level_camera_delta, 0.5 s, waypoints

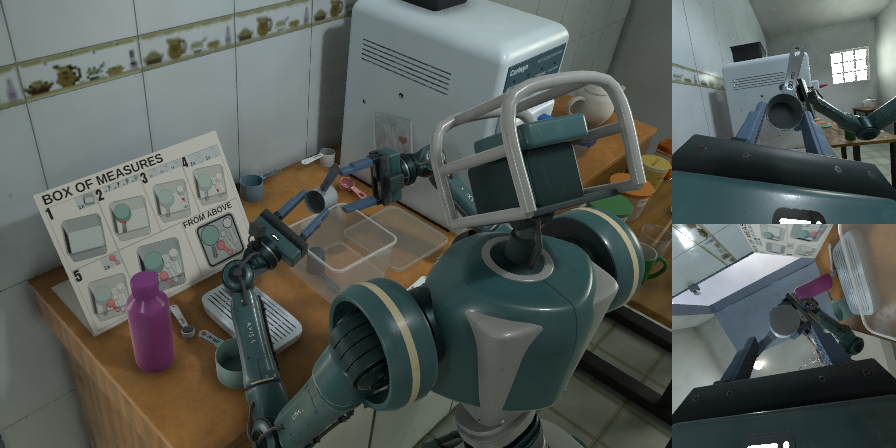R 68 704 1077, -86 9 -50, 17 98 -12, 74. L -1 711 1026, 64 -39 66, 77 33 -54, 49. Base. Camera 956, 4 59 80, 100 -6 0

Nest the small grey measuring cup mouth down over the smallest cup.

R454509474499500501500 L499501500499500500493
